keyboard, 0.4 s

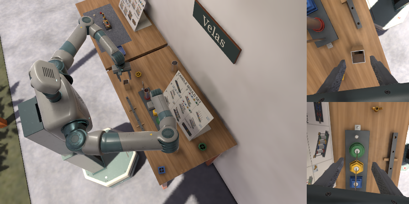R -45 1344 591, 0 100 0, -94 0 -33, 78. L -298 1343 884, 0 100 1, -98 0 -20, 68. Base. Camera 2335, -5 89 45, 100 6 0

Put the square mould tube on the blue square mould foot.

R> d39 f3 s87 e3 L> f1 s2
